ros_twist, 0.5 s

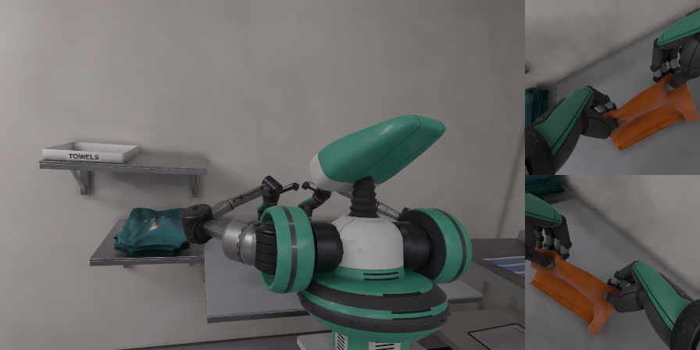R 603 -61 923, -17 18 -97, 97 23 -13, 1, tips 18 41 124, 24 58 126, 3 56 125, -12 49 120, -28 53 109. L 578 72 922, -9 -22 -97, -99 -7 11, 2, tips 17 -42 123, 23 -60 125, 3 -59 125, -12 -53 120, -27 -55 109. Base. Camera -509 410 1354, 95 -24 -19, -22 -97 9

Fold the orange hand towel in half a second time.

right_twist: {linear: {x: 0.045, y: 0.004, z: -0.026}, angular: {x: -0.03, y: 0.16, z: 0.11}}
right_gripper: {position: 0.000}
right_thumb: {thumb_x: 0.000, thumb_y: 0.000, thumb_z: 0.000}
right_index: {index_x: 0.000, index_y: 0.000, index_z: 0.000}
right_middle: {middle_x: 0.000, middle_y: 0.000, middle_z: 0.000}
right_ring: {ring_x: 0.000, ring_y: 0.000, ring_z: 0.000}
right_little: {little_x: 0.000, little_y: 0.000, little_z: 0.000}
left_twist: {linear: {x: 0.034, y: 0.003, z: -0.028}, angular: {x: -0.02, y: 0.17, z: 0.03}}
left_gripper: {position: 0.000}
left_thumb: {thumb_x: 0.000, thumb_y: 0.000, thumb_z: 0.000}
left_index: {index_x: 0.000, index_y: 0.000, index_z: 0.000}
left_middle: {middle_x: 0.000, middle_y: 0.000, middle_z: 0.000}
left_ring: {ring_x: 0.000, ring_y: 0.000, ring_z: 0.000}
left_little: {little_x: 0.000, little_y: 0.000, little_z: 0.000}
cmd_vel: {linear: {x: 0.000, y: 0.000}, angular: {z: 0.000}}
